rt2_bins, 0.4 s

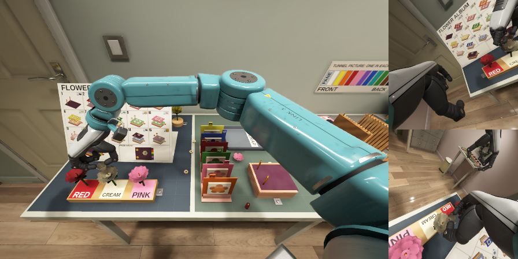R 522 80 126, -1 -5 -100, 13 99 -5, 10, tips 17 28 106, 18 63 108, 6 44 70. L 506 321 202, 0 0 -100, -97 23 0, 38, tips 15 -11 114, 15 -83 115, 6 -43 74. Base. Head -28 40. Camera 191 -40 460, 68 -36 -64, -47 -88 0

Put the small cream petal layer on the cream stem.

0 128 128 123 128 128 128 230 128 128 128 128 128 128 128 128 128 128 128 128 128 128 128 155 128 128 128 128 128 128 128 128 128 128 128 128 128 128
